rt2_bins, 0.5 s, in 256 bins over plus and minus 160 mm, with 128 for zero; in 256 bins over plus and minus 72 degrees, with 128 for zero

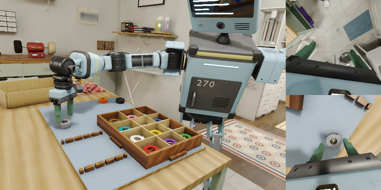R 524 -654 940, 0 0 -100, 100 -9 0, 62. L 418 345 1223, 0 0 -100, 0 100 0, 110. Base. Camera 1200 -236 1278, -95 -14 -29, -17 98 8

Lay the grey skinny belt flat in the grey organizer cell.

0 127 128 110 128 128 127 101 128 128 128 128 128 128 0 128 128 128
